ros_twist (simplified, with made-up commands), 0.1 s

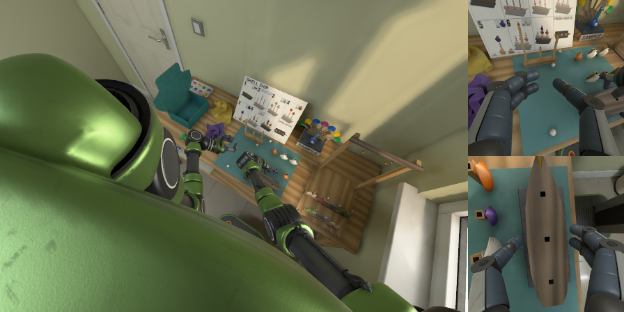R 441 76 841, -10 -41 -91, -99 0 11, 73, tips 0 -45 146, 12 45 147, -12 45 147. L 489 305 964, 79 -26 -55, -32 -95 0, 21, tips 0 19 145, 12 -18 147, -12 -18 147. Base. Camera 86 37 1780, 37 24 -90, 55 -84 0

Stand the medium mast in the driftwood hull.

right_twist: {linear: {x: 0.019, y: -0.017, z: 0.211}, angular: {x: 0.32, y: -0.01, z: 0.00}}
right_gripper: {position: 0.051}
right_thumb: {thumb_x: 0.000, thumb_y: 0.000, thumb_z: 0.000}
right_index: {index_x: 0.000, index_y: 0.000, index_z: 0.000}
right_middle: {middle_x: 0.000, middle_y: 0.000, middle_z: 0.000}
left_twist: {linear: {x: 0.144, y: -0.106, z: 0.090}, angular: {x: -0.10, y: -0.57, z: 0.43}}
left_gripper: {position: 0.021}
left_thumb: {thumb_x: 0.000, thumb_y: 0.000, thumb_z: 0.000}
left_index: {index_x: 0.000, index_y: 0.000, index_z: 0.000}
left_middle: {middle_x: 0.000, middle_y: 0.000, middle_z: 0.000}
cmd_vel: {linear: {x: 0.000, y: 0.000}, angular: {z: 0.00}}
